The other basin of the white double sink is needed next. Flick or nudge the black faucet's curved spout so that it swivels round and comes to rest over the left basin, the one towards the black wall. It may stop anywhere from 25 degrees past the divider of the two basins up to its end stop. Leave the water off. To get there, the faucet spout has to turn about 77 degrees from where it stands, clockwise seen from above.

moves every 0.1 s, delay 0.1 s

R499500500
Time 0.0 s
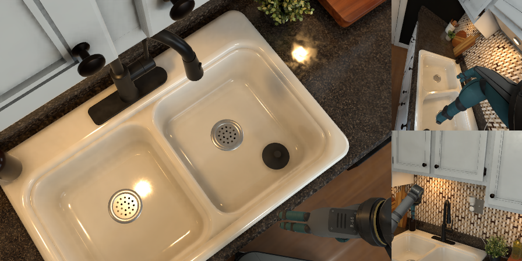C575 R548674250500600500401500517081t513490603i518589604m503590605e588686201

R500503504500501501500
R501507509500502502500
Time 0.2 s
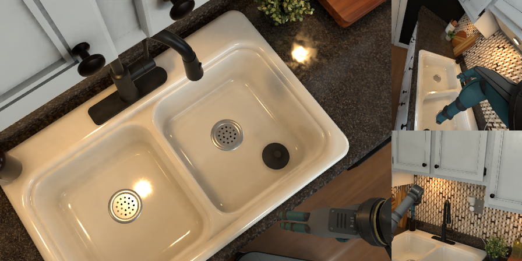C575 R548674251500600500401500517081t513490603i518589604m503590605e588686200

R502515517501503505500
R502522526502505508500
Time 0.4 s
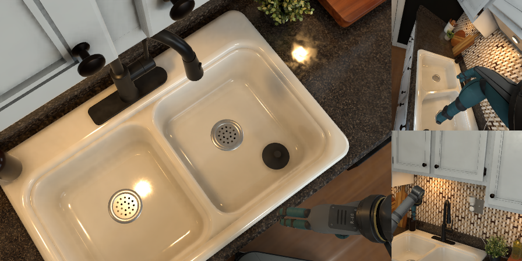C575 R548676253497600500402497518081t513490603i518589604m503590605e590686199

R502529535503507510500
R501533543504509512500
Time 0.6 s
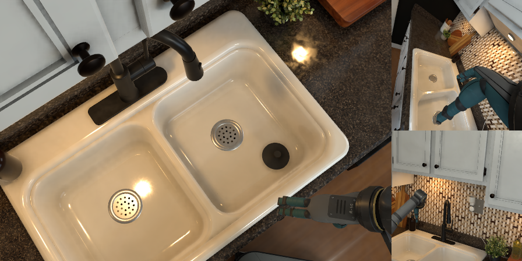C575 R548682259491600502403491522081t513490603i518589604m503590605e592685196

R498535548504510514500
R495535550505511514500
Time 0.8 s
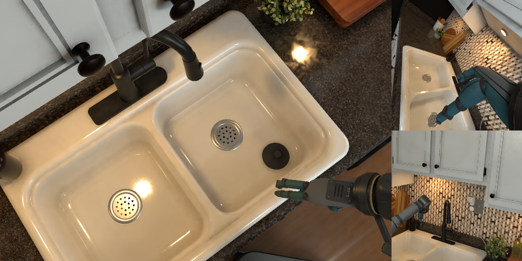C575 R548688268483598504406482528081t513490603i518589604m503590605e595686195

R492533551506511514500
R489532551507511514500
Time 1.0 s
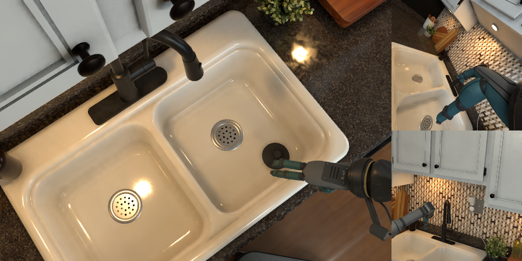C575 R547695277474596509410473534081t513490603i518589604m503590605e597687197

R485530552507511515500
R482528552508512514500
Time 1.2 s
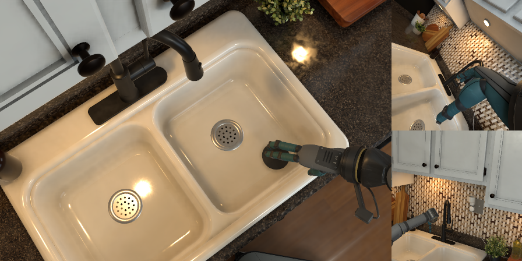C575 R544700287466593515415463539081t513490603i518589604m503590605e600689200

R478525552508512514500
R475523551509512514500
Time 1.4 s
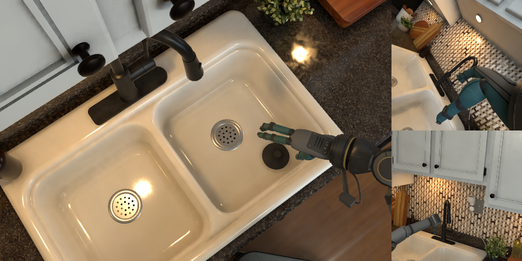C575 R540705297460589521422454543081t513490603i518589604m503590605e601691205

R473521551509512513500
R471519551510512513500
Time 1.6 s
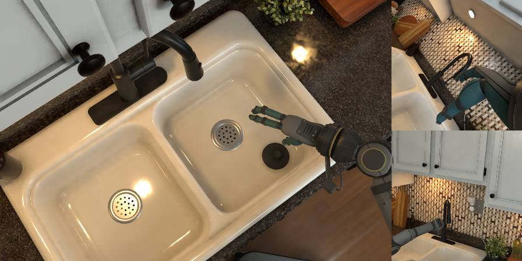C575 R536709307454584529430446546081t513490603i518589604m503590605e602695210

R468517550510512512500
R466515549511512512500
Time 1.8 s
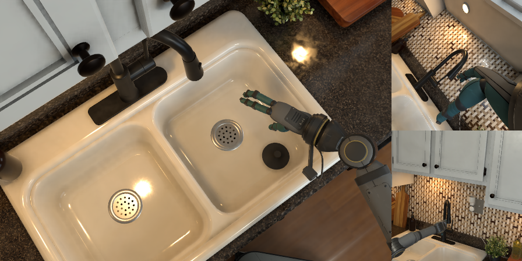C575 R530712316450578537438438547081t513490603i518589604m503590605e601699217

R465513547511512511500
R465511544511511511500
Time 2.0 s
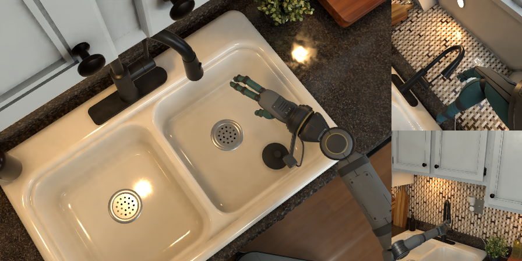C575 R524714325447572546446430547081t513490603i518589604m503590605e599705224

R467509540510511510500
R469507535509510509500
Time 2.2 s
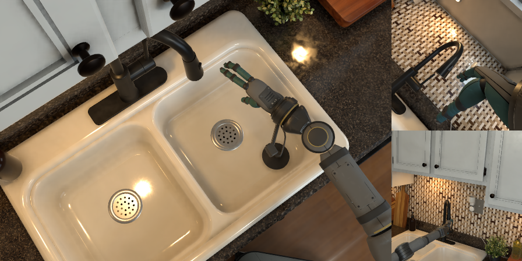C575 R518716333446565554454424546081t513490603i518589604m503590605e595711230

R473506529508509507500
R477504523507508506500
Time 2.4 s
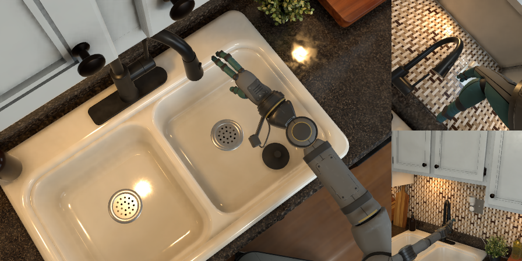C575 R513717339446560560460420545081t513490603i518589604m503590605e591717235

R483503517506507504500
R488502512505505503500
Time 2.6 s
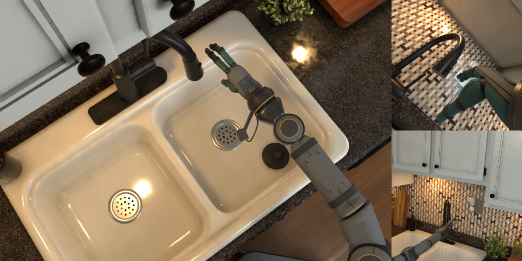C575 R510717343448556564465417543081t513490603i518589604m503590605e587722237

R492501507503503502500
hold
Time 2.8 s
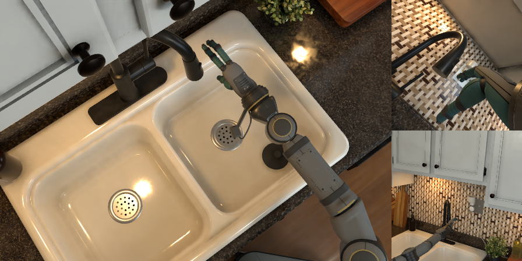C575 R508718344448554567467416542081t513490603i518589604m503590605e585724238

hold
hold
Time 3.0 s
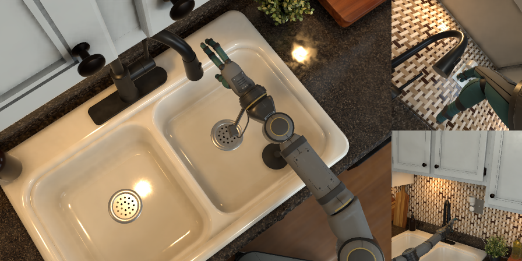C575 R508718345448553567467415542081t513490603i518589604m503590605e585725239

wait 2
R498500499
hold
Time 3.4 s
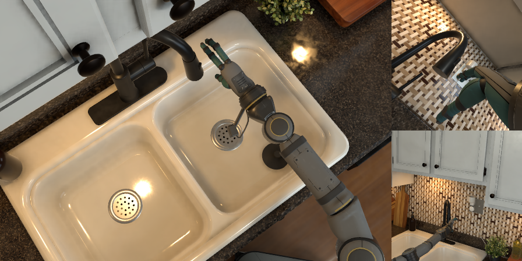C575 R508718345448553567467415542081t513490603i518589604m503590605e585725239

hold
hold
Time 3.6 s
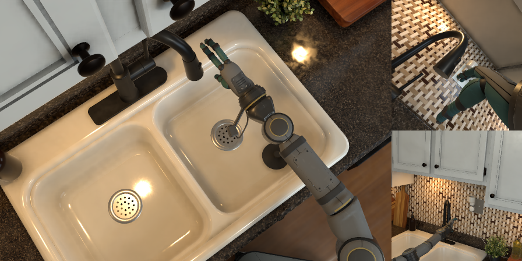C575 R508718345448553567467415542081t513490603i518589604m503590605e585725239

R494499495
R489499491
R485499487
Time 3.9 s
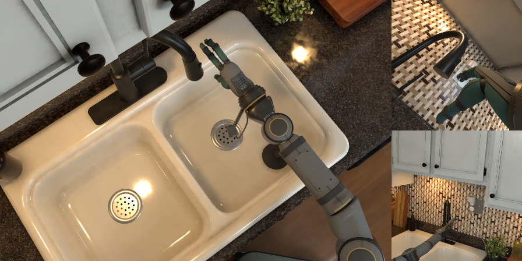C575 R507718344448553567467415542081t513490603i518589604m503590605e585724238

R485500484
R487500480
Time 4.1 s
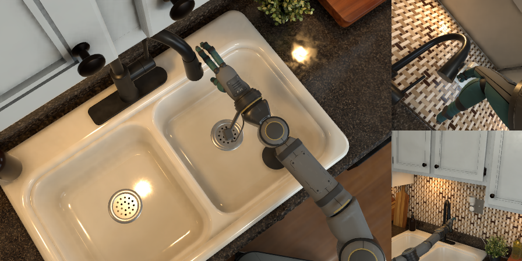C575 R504718341448553567467415542081t513490603i518589604m503590605e586724238

R489500476500501500500
R486500470
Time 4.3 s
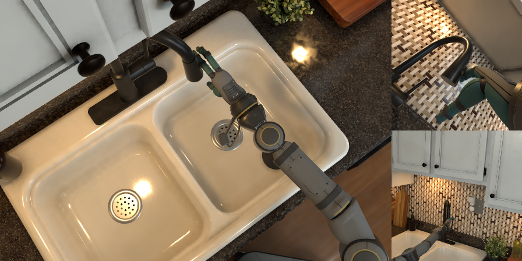C575 R502718338448553567468415542081t513490603i517589604m503590605e588723238

R481500466
R476500462i502500500
